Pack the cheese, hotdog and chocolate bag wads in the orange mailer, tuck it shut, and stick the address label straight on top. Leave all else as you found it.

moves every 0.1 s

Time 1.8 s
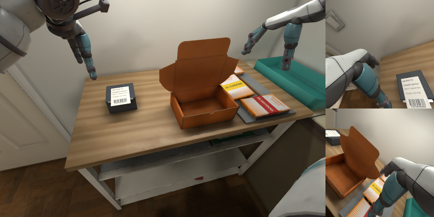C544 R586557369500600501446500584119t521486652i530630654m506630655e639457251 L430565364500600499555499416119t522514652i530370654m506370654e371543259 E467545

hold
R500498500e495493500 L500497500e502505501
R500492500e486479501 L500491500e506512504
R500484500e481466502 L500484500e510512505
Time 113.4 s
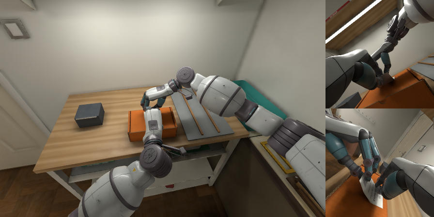C542 R480628383466594495407465486000t520552651i531565655m506563654e602597316 L485623365486565575513576436000t522451654i530433655m506432654e406646244 E489542

R503509500t501503498i500496498m500498499 L500502499t500501500i500499500m500499500
Rt501508497i499490497m500495498 L500503498t500501500i500498500m500498500
R501507500t502509496i499489496m500495497 L500503498t500503500i500497500m500496500
L500503498t499508500i500493500m500493500
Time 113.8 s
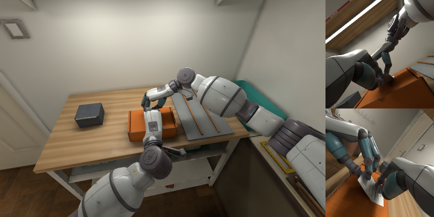C542 R481629383466594496407466487000t520555649i531565655m506563654e602597315 L485625365486565574513576436002t522453654i530431655m506430654e406646243 E489542

Ri498489495 L500502498t499509499
Rt502509497 Lt499508499
Rt502509498
R500505500500500500500
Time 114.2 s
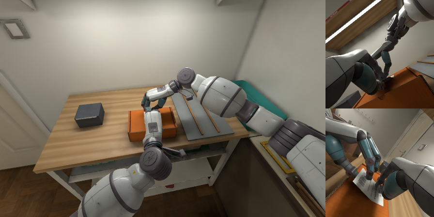C542 R481629383466594495407466487000t520556649i531565655m506563653e602597315 L485625364486565575513576436017t521462653i530425655m506425654e406646243 E489542

hold
Ri499487495 Lt500499500
Rt503509497i498487495
Lt500498500
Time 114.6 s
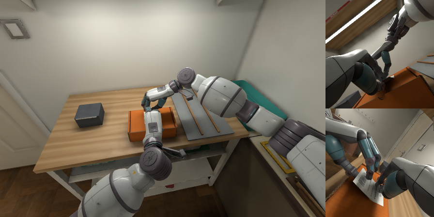C542 R481629383466594495407466487000t520557650i531566655m505563653e602597315 L485625364486565575513576436017t521462653i530425655m506425654e406646243 E489542

Lt500498500
Ri499486495 Lt500498500
R499506501t502506498i500489496m501496499 Lt500498500
Rt501498501i500494498m500499500 Lt500498500
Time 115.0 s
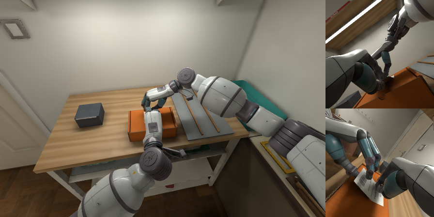C542 R481629383466594495407466487000t520556650i530566655m505563654e602597315 L485625364486565575513576436015t521460653i530425655m506425654e406646243 E489542

Rt501494502i500497499m500500501 L500500500
Rt501499500i500494498m500498499
Rt501505497i500489496m500496498 L500500500
Rt502508496i499487495m501495497
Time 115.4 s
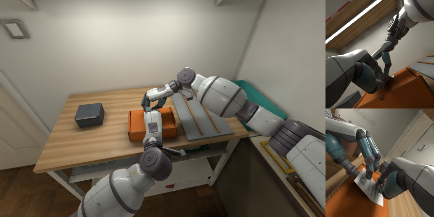C542 R481629383466594495407466487000t521556650i531566655m505564654e602597315 L485625364486565575513576436014t521459653i530425655m506425654e406646243 E489542

L501500499
Rt502509497
L500501500
Rt502509498
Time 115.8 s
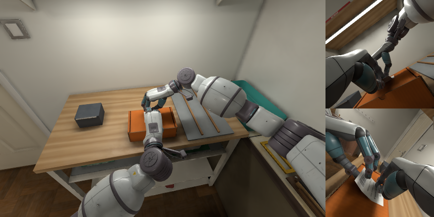C542 R481629383466594496407466487000t521556649i531565655m506563654e602597315 L485625363486565575513576436014t521459653i530425655m506425654e406646243 E489542

Ri498488495
Rt503509498m500495498
Ri498487495m500495498
Rt503509497 L500500500
L501499491
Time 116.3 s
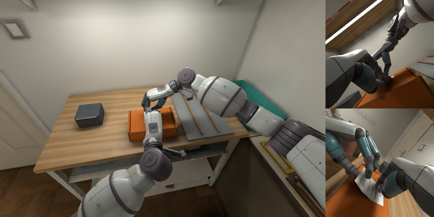C542 R481629383466594495407466487000t520557650i530566655m506563654e602597315 L485625363486565575513576436014t521459653i530425655m506425654e406646243 E489542

R499506499 L501497480
R500506495 L498493471e494503484
R500506489i499485494 L493490468e488501484
R501506485i499486494 L479486472498501500500e477495484
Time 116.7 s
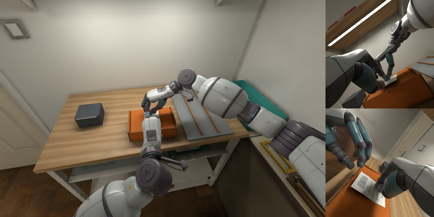C542 R481629381466594496407466487000t520557650i530566655m505563654e604598314 L484622352486565575513576436014t521459653i530425655m506425654e404647237 E489542

R502506484 L466485478496501500500e466489485
R502506484 L456484485495502499500e457482487
R501507484 L454485488494502499500e454478487
R502507484i499487495 L454485490494502500500e454475487
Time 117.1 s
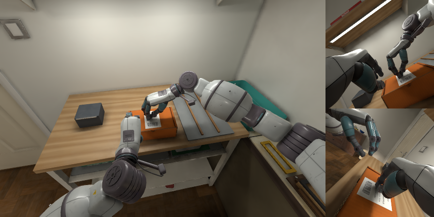C542 R482630374466594496407466487000t519557650i530566655m505563654e608598312 L466615344489571570512571430014t521459653i530425655m506425654e387641230 E489542

R502506483 L457485490495502500500e456473487
R503506482 L466489492496502500500e464477488
R502506481 L477492495497501500500e476483492
R503506483 L488496498
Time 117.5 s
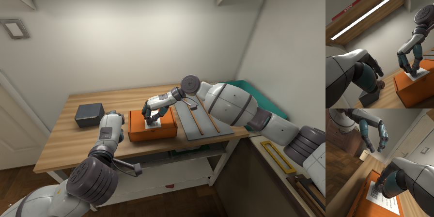C542 R483630367466594496407466487000t520557650i531566655m505563654e612598309 L454611341491574566510567426014t521459653i530425655m506425654e372631225 E489542

R502506485
R501506490
hold
hold
R500505498
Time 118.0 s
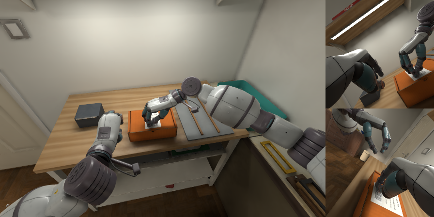C542 R484630365466594496407466487000t520557650i531566655m505563654e614599307 L453610341491574566510567426014t521459653i530425655m506425654e371631225 E489542

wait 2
R503493499m501496498 Lt500502500i500498500m500498500
R508480499t503497501i499497498m500504500 Lt500506500i500494500m500495500
R521470501t501478503i499514501m500516501e516483498 Lt500509500i500491500m500492500
R534470501t502468503i500527500m499533503e525480493 Lt500511500i500489500m500490500
